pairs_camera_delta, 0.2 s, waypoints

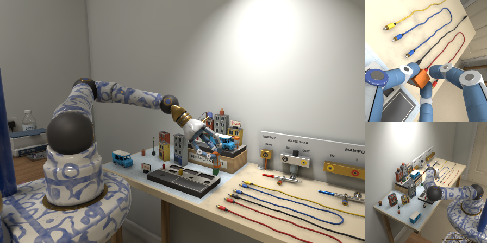R 120 110 812, 68 70 -22, -24 -7 -97, 18, tips 0 -19 147, 12 7 145, -15 9 146. Base. Camera 1206, 1 -98 -19

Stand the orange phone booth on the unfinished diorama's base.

position x=-29 y=+32 z=+14 rotation rx=+0.2 ry=+1.4 rz=-0.5 grip=-15 thumb thumb_x=+0 thumb_y=+3 thumb_z=-1 index index_x=+1 index_y=+0 index_z=+0 middle middle_x=+3 middle_y=-4 middle_z=-2 | base forward=+0 left=+0 turn_left=+0.0
